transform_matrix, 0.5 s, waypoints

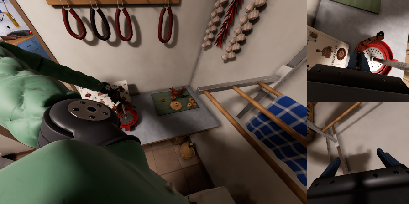R 333 -595 1638, 59 -32 -74, 67 71 23, 110. L 360 691 964, 43 -26 -86, -51 -86 0, 11. Base. Head 46 46. Camera 107 61 1620, 49 50 -72, 72 -70 0
right matrix: -0.452 0.671 0.588 0.333 0.631 0.706 -0.320 -0.595 -0.630 0.227 -0.743 1.638; gripper: 0.110
left matrix: 0.743 -0.511 0.432 0.360 -0.442 -0.859 -0.257 0.691 0.503 0.000 -0.864 0.964; gripper: 0.011
base: 0.000 0.000 0.000
head: 0.798 0.800

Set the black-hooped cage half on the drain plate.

right matrix: -0.453 0.671 0.588 0.333 0.637 0.704 -0.313 -0.595 -0.624 0.233 -0.746 1.638
left matrix: 0.743 -0.511 0.432 0.348 -0.441 -0.859 -0.258 0.672 0.503 0.001 -0.864 0.943; gripper: 0.000
